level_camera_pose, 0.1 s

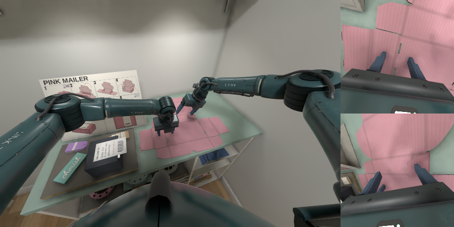R 85 439 487, -40 91 10, 88 36 30, 90. L -24 478 373, -5 98 18, 97 0 24, 60. Base. Camera 494, 0 68 74, 100 0 0
R521610372460591510588536530090 L494620343495598518597500524060 B500500500

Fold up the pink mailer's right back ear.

R527602373470595512593525528090 L494622343495598518597501524060
